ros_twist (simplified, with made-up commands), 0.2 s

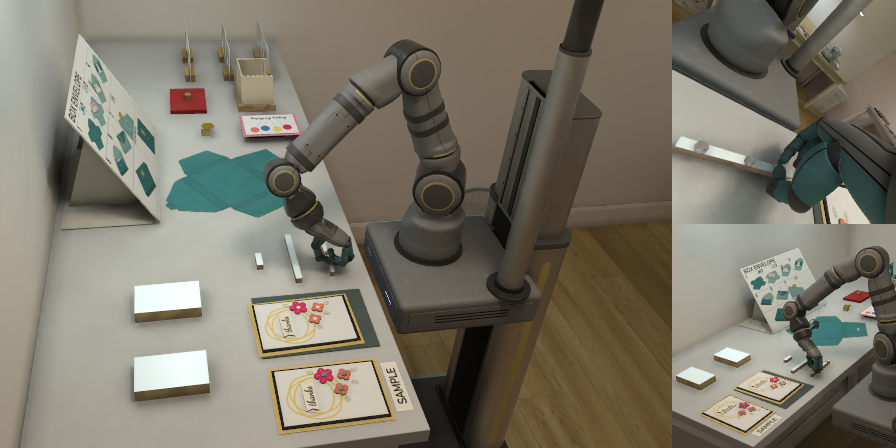R 296 91 11, 0 0 -100, -89 45 0, 0, tips 15 30 90, 15 47 92, 5 36 59. Base. Camera 587 1155 900, -22 -79 -58, -97 21 7

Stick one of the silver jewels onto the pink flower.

twist: {linear: {x: 0.018, y: 0.025, z: 0.052}, angular: {x: 0.00, y: 0.00, z: 0.04}}
gripper: {position: 0.000}
thumb: {thumb_x: 0.000, thumb_y: 0.000, thumb_z: 0.000}
index: {index_x: 0.000, index_y: 0.000, index_z: 0.000}
middle: {middle_x: 0.000, middle_y: 0.000, middle_z: 0.000}
cmd_vel: {linear: {x: 0.000, y: 0.000}, angular: {z: 0.00}}
